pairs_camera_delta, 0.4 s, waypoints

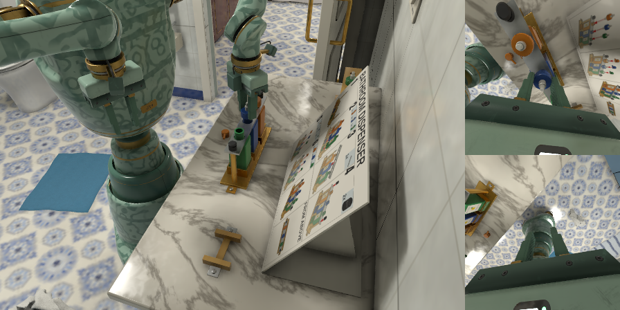R -227 -67 720, 4 75 66, -78 44 -45, 33. L 39 -113 864, 5 75 66, 51 55 -66, 32. Base. Camera 638, -4 -75 -66

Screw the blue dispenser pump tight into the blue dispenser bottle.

R: position x=+0 y=+0 z=+0 | L: position x=+0 y=+3 z=+3 grip=-32 | base forward=+0 left=+0 turn_left=+0.0
